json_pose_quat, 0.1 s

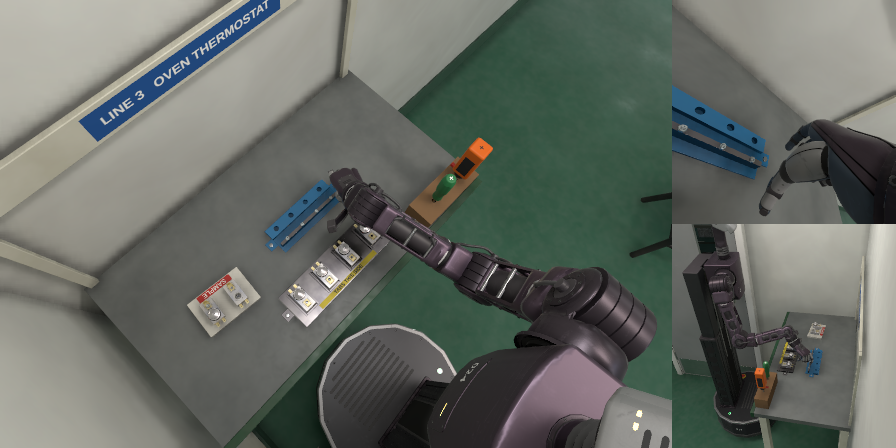R 497 -239 900, 0 -15 -99, 92 -39 6, 43, tips 12 1 102, 12 76 101, 6 37 62, -8 34 55, -18 33 50. Base. Camera 301 105 1824, 16 -28 -95, -76 -65 6
{"arm": {"position": [0.497, -0.239, 0.900], "rotation": [0.065, 0.832, 0.550, -0.040], "gripper": 0.043, "thumb": [0.012, 0.001, 0.102], "index": [0.012, 0.076, 0.101], "middle": [0.006, 0.037, 0.062], "ring": [-0.008, 0.034, 0.055], "little": [-0.018, 0.033, 0.050]}, "base": [0.000, 0.000, 0.000]}

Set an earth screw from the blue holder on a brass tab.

{"arm": {"position": [0.502, -0.238, 0.898], "rotation": [0.071, 0.735, 0.674, -0.039], "gripper": 0.035, "thumb": [0.012, 0.003, 0.098], "index": [0.013, 0.066, 0.091], "ring": [-0.008, 0.034, 0.054], "little": [-0.017, 0.033, 0.050]}}
